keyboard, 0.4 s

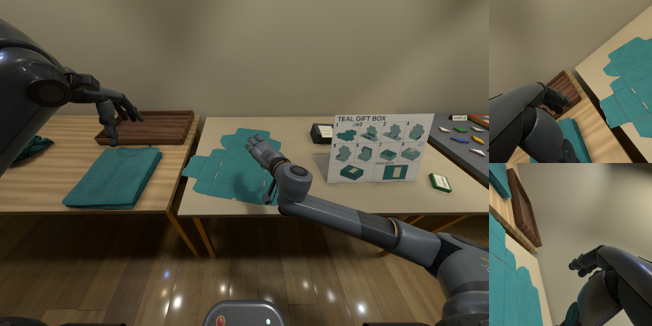R 58 407 446, 7 67 74, -67 -52 53, 96, tips 17 -13 122, 29 106 123, 6 107 125, -18 107 121. L -324 248 381, 0 100 0, 0 0 -100, 96, tips 17 13 122, 29 -106 123, 6 -107 125, -18 -107 121. Base. Head 0 45. Camera 1381, 0 71 71, 100 0 0

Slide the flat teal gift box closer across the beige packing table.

R> d51 f24 s20 k14 e21 j16
